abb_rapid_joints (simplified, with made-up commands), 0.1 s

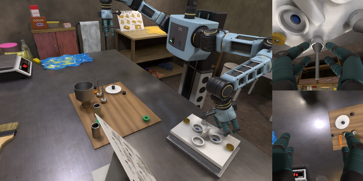R joints 123 30 -107 74 -63 99 132, 525 -169 334, 0 0 -100, 0 100 0, 112, tips 19 -66 131, 19 66 131, -19 66 131, -19 -66 131. L joints 73 115 -92 111 -98 96 -109, 183 573 94, -41 12 -90, -28 -96 0, 33, tips 19 24 131, 19 -25 131, -19 -24 131, -19 24 131. Torso joints 677. Base. Camera 727 911 578, -30 -79 -53, -94 34 4
T_ROB_R: MoveAbsJ [123.4,30.0,-106.9,73.8,-62.7,98.8,131.6], v10, fine, tool0;
T_ROB_R: g_MoveTo 111.7;
T_ROB_R: Set_thumb [18.6,-65.9,131.2];
T_ROB_R: Set_index [18.6,65.7,131.2];
T_ROB_R: Set_middle [-18.6,65.7,131.2];
T_ROB_R: Set_ring [-18.6,-65.7,131.2];
T_ROB_L: MoveAbsJ [73.5,114.5,-91.9,110.7,-98.1,95.6,-109.0], v10, fine, tool0;
T_ROB_L: g_MoveTo 32.6;
T_ROB_L: Set_thumb [18.9,24.1,130.8];
T_ROB_L: Set_index [18.6,-24.6,130.8];
T_ROB_L: Set_middle [-18.6,-23.9,130.7];
T_ROB_L: Set_ring [-18.6,23.8,130.7];
Set_torso [676.7];
Set_base [0.0,0.0,0.0];

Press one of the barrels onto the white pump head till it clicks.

T_ROB_R: MoveAbsJ [123.5,30.1,-106.9,73.9,-62.7,98.8,131.6], v10, fine, tool0;
T_ROB_L: MoveAbsJ [74.0,115.7,-88.7,111.7,-97.0,99.0,-109.7], v150, fine, tool0;
T_ROB_L: g_MoveTo 32.2;
T_ROB_L: Set_thumb [18.9,23.9,130.8];
T_ROB_L: Set_index [18.6,-24.7,130.7];
T_ROB_L: Set_middle [-18.6,-23.4,130.8];
T_ROB_L: Set_ring [-18.6,23.6,130.7];
Set_base [0.1,-0.1,0.0];
